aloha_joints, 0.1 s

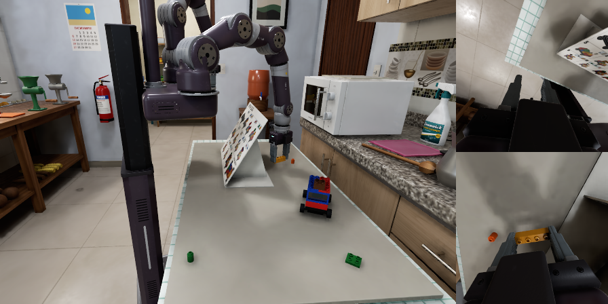R joints -17 61 24 80 0 14 95, 452 -71 863, 1 0 -100, -98 -20 -1, 63. L joints 40 -6 33 118 0 34 -41, 266 363 1138, 0 0 -100, -2 -100 0, 40. Torso joints 859. Base. Camera -119 -949 1262, 32 88 -34, 94 -34 1
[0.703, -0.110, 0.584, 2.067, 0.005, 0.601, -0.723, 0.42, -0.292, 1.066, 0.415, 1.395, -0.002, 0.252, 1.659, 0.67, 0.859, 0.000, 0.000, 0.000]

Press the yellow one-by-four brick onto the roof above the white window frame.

[0.702, -0.111, 0.584, 2.067, 0.005, 0.601, -0.721, 0.42, -0.183, 0.956, 0.449, 1.502, -0.007, 0.224, 1.704, 0.57, 0.859, 0.000, 0.000, 0.000]
